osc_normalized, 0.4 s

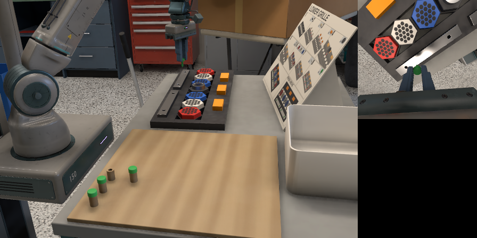R 340 499 925, 0 0 -100, -50 -86 0, 16. Camera 624 -800 1276, -21 89 -41, 98 21 -5

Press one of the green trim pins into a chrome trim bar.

[0.008, 0.195, -0.130, 0.000, 0.000, 0.000, 1.00]
